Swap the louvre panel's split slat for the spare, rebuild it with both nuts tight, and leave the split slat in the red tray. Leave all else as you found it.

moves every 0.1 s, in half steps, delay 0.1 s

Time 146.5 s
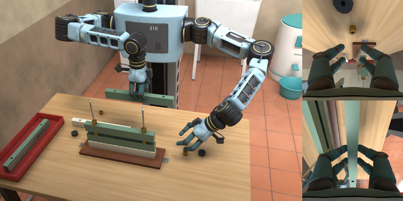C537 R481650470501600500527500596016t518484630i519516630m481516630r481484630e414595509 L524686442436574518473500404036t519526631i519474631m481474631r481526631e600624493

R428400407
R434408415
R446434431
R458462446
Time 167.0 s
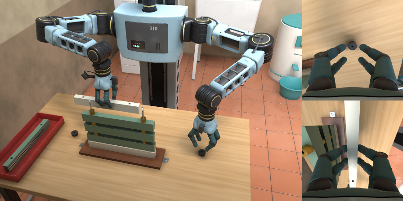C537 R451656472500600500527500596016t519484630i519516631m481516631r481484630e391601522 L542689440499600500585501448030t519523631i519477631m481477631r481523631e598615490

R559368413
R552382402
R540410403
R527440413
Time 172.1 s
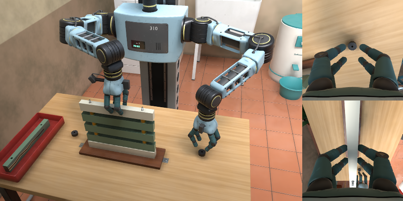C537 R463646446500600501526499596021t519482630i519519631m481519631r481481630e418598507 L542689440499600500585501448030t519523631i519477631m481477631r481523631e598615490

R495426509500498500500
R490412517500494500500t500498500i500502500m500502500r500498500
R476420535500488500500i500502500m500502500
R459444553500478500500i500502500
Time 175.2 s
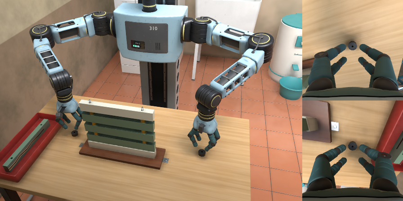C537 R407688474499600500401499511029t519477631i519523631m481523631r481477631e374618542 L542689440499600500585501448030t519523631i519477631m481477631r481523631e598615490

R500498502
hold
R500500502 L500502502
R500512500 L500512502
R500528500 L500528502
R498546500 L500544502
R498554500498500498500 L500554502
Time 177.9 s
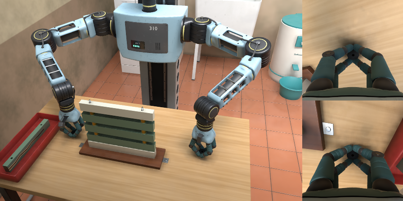C537 R407700474500600500401500511000t519493629i519507629m481507629r481493629e375623540 L542701440500600500585500448000t519508629i519494629m481496628r481506629e595618488

R500500502 Lt499497499i500505498m500503499r500495498
Li500504498m500502499r500496498
Lt499498499m500502499
Lt500498500i500503499r500497499
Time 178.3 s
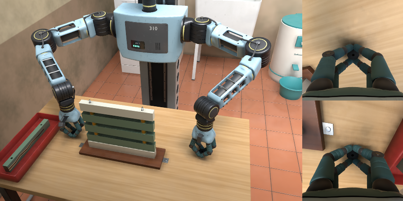C537 R407701474500600500401500511000t519493629i519507629m481507629r481493629e375623540 L542701440500600500585500448000t519508630i519494629m481495629r481506629e595618488

Lm500502500
hold
R500488502 L500488502i500502499m500501500r500498499
R500468502 L500468502t499499500i500501500m500501500r500499500
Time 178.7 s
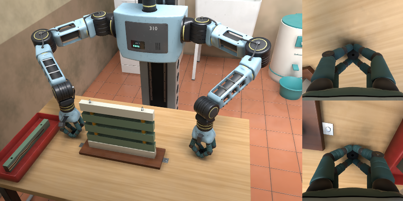C537 R407701474500600500401500511000t519493629i519507629m481506629r481493629e375623540 L542701440500600500585500448000t519508630i519493630m481495629r481507630e595618488

R502436500500494500500 L496440500500498500500t499500500m500499500
R505406493500484500500e498484500 L488410501500494500500i500499500m500498500r500500501e504470504
R507386487500464500500e501458494 L476384503500488500500m500498501e500460502
R506376483500442500500 L464366502500482500500t500501500m500498501r500501500
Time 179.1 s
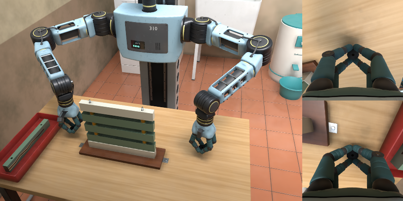C537 R407692473500600500400500508000t519493629i519507629m481506629r481493629e374620541 L541692440500600500586500449000t519508630i519493630m481494629r481507630e597616489

R502376482500422500500 L452360503500474500500
R502382482502410500500 L442360502500466500500
R502388482502402500500 L432364501502460500500r500501500
R506394479502398500500 L422370500502456500500
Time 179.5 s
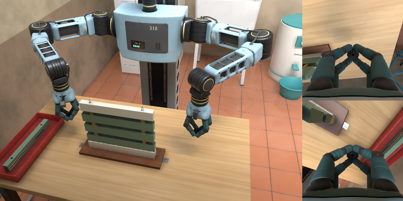C537 R408671470500600500405499468000t519493629i519507629m481506629r481493629e375612540 L534669440500600499592500461001t519509630i519492630m481493630r481508630e594608487

R512398479500394500500 L407380500502456500500m500498500e425444462
R522404476500394500500 L396390501500456500500i500499500
R533406474500394500500e532462460 L383402500500458500500
R545410471500394500500e539460454 L375412499500462502500
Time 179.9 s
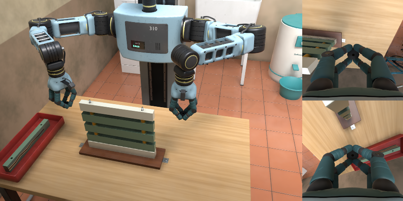C537 R410653466500600500442500419000t519493629i519507629m481506629r481493629e378607536 L519648440500600500599500486001t519509630i519492630m481492630r481509630e583599481

R559416468500396502500 L373424500500468502500t499500500i500501500m500501500r500499500
R573422464500400502500 L377436499498476502500t499499500i500502500m500503500r500498499
R586430463500412500500 L396452501498484500500i500503500r500497499
R596440461500426500500 L420472501i500502500m500502499
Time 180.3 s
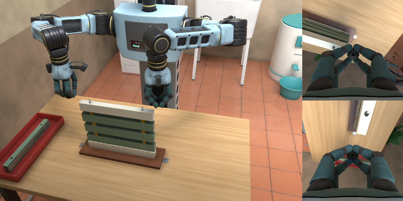C537 R419638460499600500500500400000t519493629i519507629m481506629r481493629e385600527 L497634439500600501600499507001t519509630i519492630m481492630r481509630e563591476

R593458466500446500500 L450496501498496502500i500501500r500498500
R580480473498468500500 L476518501m500500499r500499500
R554504482498484500500 L494528501t499500500i500499500
R529526493 L500520502r500500499
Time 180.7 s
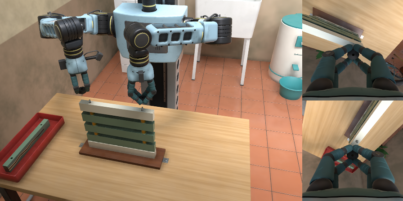C537 R435630453499600500537500407000t519493629i519507629m481506629r481493629e399596516 L486633439500600500599500511000t519509631i519492630m481492630r481508631e553590475

R510532499
Lm500500501
R498508502 Lt500501500
hold
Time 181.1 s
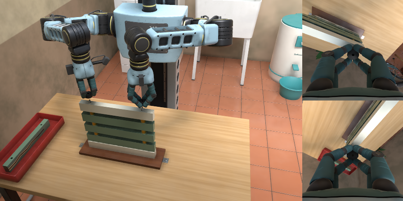C537 R438634453499600500538500408000t519493629i519507629m481506629r481493629e399598516 L486635439500600500599500511001t518509631i519492630m481491630r481508630e553591475

Lr500500501
hold
R500502504 L500502502
R502504504 L498506504502500498500
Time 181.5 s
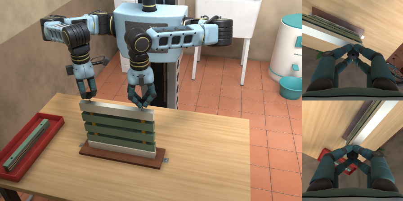C537 R438635452499600500538500407000t519493629i519507629m481506629r481493629e398598516 L486635439500600500599500511002t519510631i519492630m481491631r481509631e553591475

R502506504 L498510504
R502510502 L500512504
R500512502 L500514502
R500514502 L502514502
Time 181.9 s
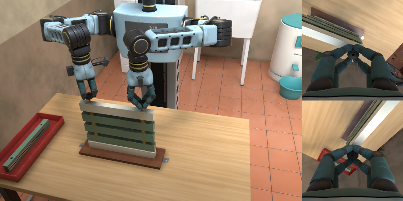C537 R438636453499600499538500407000t519493629i519507629m481506629r481493629e398599516 L486636439501600501599499511002t519510631i519492630m481491631r481509631e553591475

R500514504 L500516502
R500514504 L500514502
R500512502 L500512502
hold
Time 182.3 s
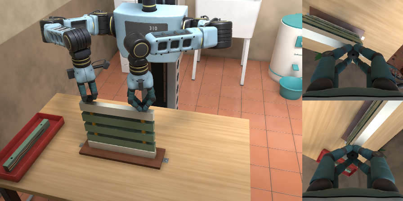C537 R438639453499600499538500407000t519493629i519507629m481506629r481493629e398600516 L486639439501600501599499511002t519510631i519491630m481491631r481509631e553593474

hold
L502502502
hold
hold
R502500502500550498500 L500502502500550500500
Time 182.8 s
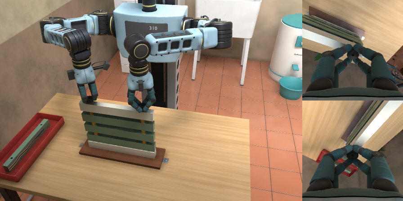C537 R438639453499600499538500407000t519493629i519507629m481506629r481493629e398600516 L486639439501600500599499511002t519510630i519491630m481491631r481509631e553593474

R502500502500598498500e502490502 L500502502500600500500
R500500502500636500500 L500502502500636500500
R502500502502646500500 L502502502500648500500
R502500502502648500500 L502500502500650500500
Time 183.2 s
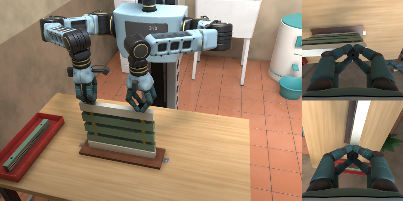C537 R438639453500600500472500404000t519493629i519507629m481506629r481494628e398599516 L486640440501600500585499447002t519509630i519491631m481491631r481509631e553595474

R502500502500648500500 L502500502500650500500
R502500502500650500500 L502500502500650500500
R502500502500650500500 L502500500500650502500
R502500502500650500500 L500502500500650500500
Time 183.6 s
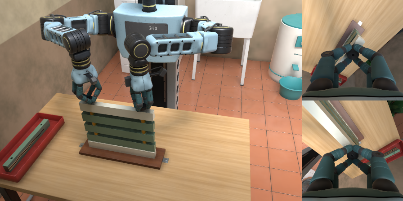C537 R438639453500600500413501451000t519493629i519507629m481506629r481494628e398598517 L486640440500600500523500403003t519509630i519491631m481491631r481509631e554597473

R502500502500650502500e504488502 L500502500500650500500
R500500502500650502500 L500500502500650500500
R500500502500648500500 L500500502500650500500
R500500502500648500500 L500500502500650500500
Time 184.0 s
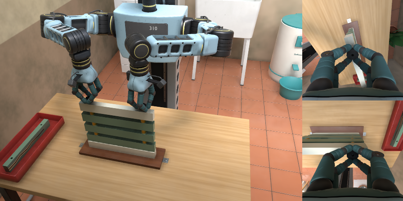C537 R438639453500600500407500537000t519493629i519507629m481507629r481494628e398596517 L486640439500600500439500421003t519509630i519490631m481491631r481509631e554599473

R500500502500648500500e504486504 L500500502500650500500
R502500502500650500500 L500500502500650502500e498504498
R502500502500650500500 L500500502500650502500
R500500502500650500500 L500500502500648502500
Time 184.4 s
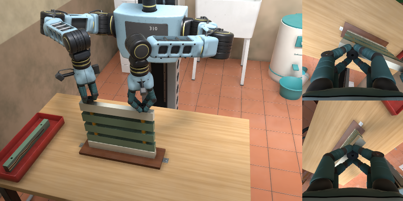C537 R438639453501600500480500598000t519493629i519507629m481506629r481494628e398593518 L486640440499600500400499509003t519509630i519490631m481491631r481509631e554600472

R500500502500650500500 L500502502500648500500
R500502502500650500500 L500500502500650500500
R500500502500648500500 L500500502500650500500
R500500502502648500500e510484501 L500500502500650500500i500503500
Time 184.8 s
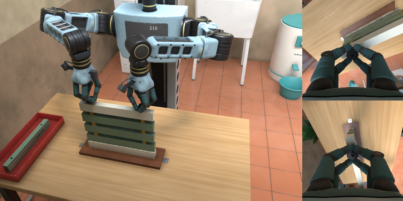C537 R438640453500600499555500584000t519493629i519507629m481506629r481494628e398591519 L486640440500600501435499576003t519509630i519490631m481491631r481509631e553601472

R500500502500648500500 L500500502500650500500i500501500
R500500502500650500500 L500500502500650502500
R500502502500650500500 L500502502500650502500
R500500502500650500500 L500502502500650500500
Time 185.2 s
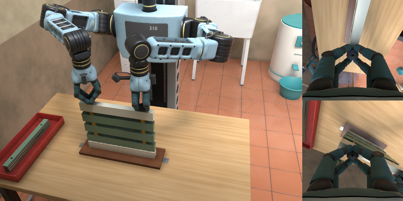C537 R438640453500600500599500511000t519493629i519507629m481506629r481494628e400588519 L486640439500600501519499598003t519510630i519490631m481491631r481509631e553603472

R500500502500642500500 L500500502500642500500
R500500502500600500500 L498500502500600500500
L500500502500552500500
Rt500504499i500493498m500494498r500506498
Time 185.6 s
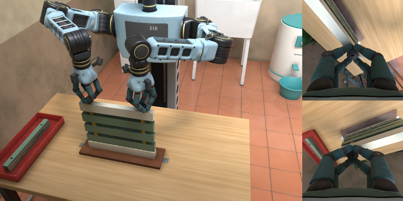C537 R438640453500600500581500441000t519493629i519507629m481506629r481494628e401586520 L486640439500600500580500560003t519510630i519490631m481491631r481509631e553604471

R500500502500504500500
hold
Rt499503499i500494498m500495498r500505498
Rt499502499i500495498m500497499r500504499 Lr500500499
Rt499500499i500499499m500500499r500501499 L500500502500500498500t500501501i500499500m500498500r500502500
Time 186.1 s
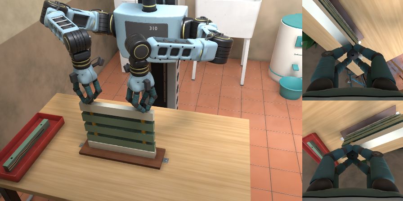C537 R438639453500600500578500437000t519493630i519507629m481506629r481494629e401585520 L486640439500600500582500557003t519510630i519490631m481491631r481509631e553604471

R500502502502500498500t500495501i500505501m500505501r500495501 Lt500504501i500496500m500495500r500505500
R500500502500500498500t500492502i500509502m500509502r500491502 Lt500506500i500494500m500493500r500506500
R500500502498490500500t500491502i500510502m500509502r500490502 L500500502500492500500t500506500i500494500m500493500r500506500
R500500504498450500500t500492501i500509502m500509502r500490502e500502500 L500500502500452502500t500505500m500494500
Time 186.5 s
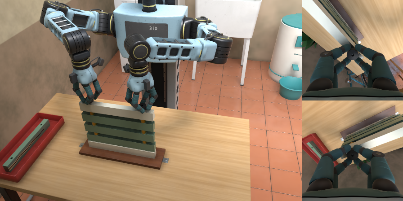C537 R438640453501600500578500438007t519487631i519511630m481511630r481489630e401586520 L486640439501600500582499557011t519514631i519487631m481487631r481514631e552604471

R500500504498404500500t500497500m500504501r500495501 L500500504500404502500t500502500m500497500r500502500e502492502
R500500504500370500500i500501500m500501500r500499500 L500498504500368500500m500499500
R500500502500356500500t500501500 L500498502500354500500
R502500502500352500500 L500498502500350500500
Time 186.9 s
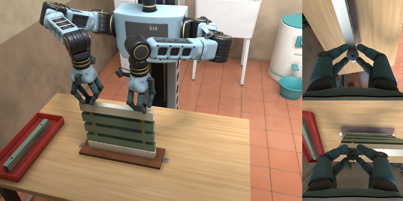C537 R438640453501600500599499488018t519483631i519517631m481517631r481483631e400586520 L486640440500600501540499592017t519517631i519484631m481483631r481516631e553603472

R500500502498352500500 L502500502500350500500
R502500502498352500500 L502500502500350500500
R500500504498352500500 L502498502500352498500
R500498502500350500500 L500498502500352498500
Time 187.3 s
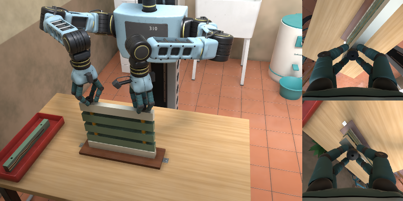C537 R438640453501600500564500577017t519483631i519517631m481516631r481483631e399591519 L486640439500600501444499583017t519517631i519484631m481483631r481516631e553602472

R500498502500350500500e501512494 L500498502498350498500
R500498502500352500500 L500500502498350500500
R502500502498352500500 L502498504498350500500
R502500504498352500500 L502498504500350500500
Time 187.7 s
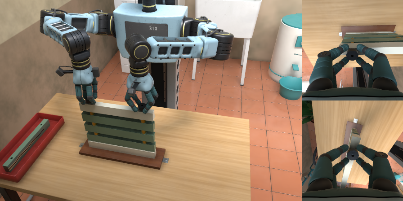C537 R438640453501600500492500600017t519483631i519517631m481516631r481483631e398592518 L486640439500600500402500520017t519517631i519484631m481483631r481516631e553601472

R500500502498352500500 L500498504500350500500
R500500504500352500500 L500500502500350500500e496486502
R500500502500352500500 L500500502500350498500
R500498502500352500500 L500498502500350500500
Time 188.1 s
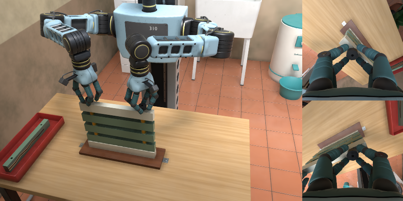C537 R438640453500600500418500557017t519483631i519517631m481516631r481483631e398595518 L486640439500600500423500436017t519517631i519484631m481483631r481516631e554600472

R500498502500352500500 L500498502500352500500
R500498502500352500500e502506498 L500500502500352500500
R500500502500350500500 L500500502500350498500
R500500502500350500500 L500498502500350500500
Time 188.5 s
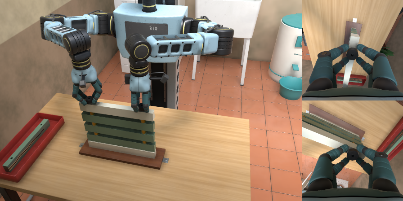C537 R438640453500600501407500462017t519483631i519517631m481516631r481483631e398597517 L486640439500600500512500401017t519517631i519484631m481483631r481516631e554597473

R500500504500352498500 L502498502500350500500
R502498504500352498500 L502498502500350500500
R502498502500352498500 L502498504500350500500
R500498502498352500500 L500500504500350500500
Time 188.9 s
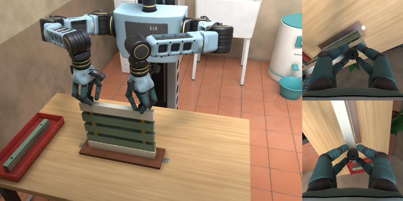C537 R438640453500600500460500408017t519483631i519517631m481516631r481483631e398599516 L486640439500600500579500438017t519517631i519484631m481483631r481516631e554596473

R500500502500360500500 L500500502500360500500e494484505
R500498502500400500500 L500500502500400500500
hold
R500500502500482500500
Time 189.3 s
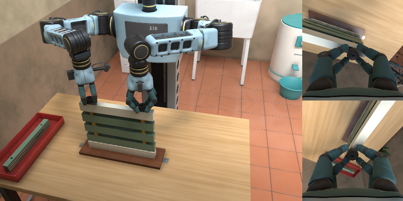C537 R438640453500600500532500405017t519483631i519517631m481516631r481483631e397600516 L486640439501600500600499508017t519517631i519484631m481483631r481516631e553593474

hold
L500498502500500500500
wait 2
R502496504t500506500i500495500m500495500r500505500 L502494502t500495500i500505500m500504500r500495500
R502494504498500500500 L504492504
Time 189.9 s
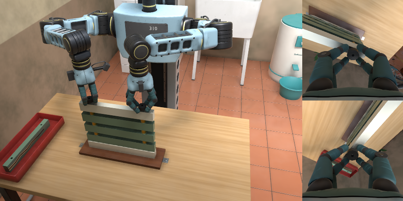C537 R438640453500600500536500407017t519483631i519517631m481516631r481483631e397601516 L486640439501600501599499511017t519517631i519484631m481483631r481516631e553593474

R502494504i500495500 L502492504498500502500i500505500m500504500
R500496504498508500500t500503499i500497499m500498499r500502499 L502494504498508502500t500499500i500502500m500501500r500499500
R500498504500550500500t500505497i500493497m500493497r500506497 L500498502500550500500t500497499i500506498m500505498r500495498
R500498502500596500500t500504498e504490500 L502498502500596500500t500493497i500512495m500511496r500489495
